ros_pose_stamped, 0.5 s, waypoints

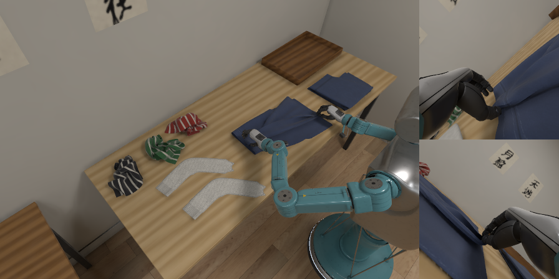R 558 -210 44, 71 -1 -71, 71 -1 71, 0, tips 16 46 123, 22 57 126, 4 52 125. L 698 214 45, 51 0 -86, -86 1 -51, 39, tips 15 -20 124, 21 -74 125, 4 -74 125. Base. Camera 123 984 1223, 48 -41 -78, -67 -74 -2
right_pose: {position: {x: 0.5580, y: -0.2100, z: 0.0442}, orientation: {x: 0.657, y: 0.650, z: 0.269, w: 0.271}}
right_gripper: {position: 0.0000}
right_thumb: {thumb_x: 0.0162, thumb_y: 0.0457, thumb_z: 0.1229}
right_index: {index_x: 0.0218, index_y: 0.0567, index_z: 0.1256}
right_middle: {middle_x: 0.0037, middle_y: 0.0523, middle_z: 0.1246}
left_pose: {position: {x: 0.6980, y: 0.2143, z: 0.0452}, orientation: {x: -0.679, y: 0.685, z: -0.186, w: 0.185}}
left_gripper: {position: 0.0391}
left_thumb: {thumb_x: 0.0150, thumb_y: -0.0198, thumb_z: 0.1243}
left_index: {index_x: 0.0212, index_y: -0.0741, index_z: 0.1253}
left_middle: {middle_x: 0.0041, middle_y: -0.0738, middle_z: 0.1253}
base: {forward: 0.0000, left: 0.0000, turn_left: 0.000}

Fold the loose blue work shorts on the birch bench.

right_pose: {position: {x: 0.5541, y: -0.2105, z: 0.0441}, orientation: {x: 0.657, y: 0.650, z: 0.269, w: 0.271}}
right_thumb: {thumb_x: 0.0171, thumb_y: 0.0596, thumb_z: 0.1167}
right_index: {index_x: 0.0200, index_y: 0.0431, index_z: 0.1199}
right_middle: {middle_x: 0.0042, middle_y: 0.0483, middle_z: 0.1227}
left_pose: {position: {x: 0.6976, y: 0.2126, z: 0.0519}, orientation: {x: -0.684, y: 0.690, z: -0.168, w: 0.166}}
left_gripper: {position: 0.0470}
left_thumb: {thumb_x: 0.0149, thumb_y: -0.0156, thumb_z: 0.1243}
left_index: {index_x: 0.0213, index_y: -0.0779, index_z: 0.1252}
left_middle: {middle_x: 0.0041, middle_y: -0.0780, middle_z: 0.1253}
base: {forward: 0.0001, left: 0.0000, turn_left: 0.000}
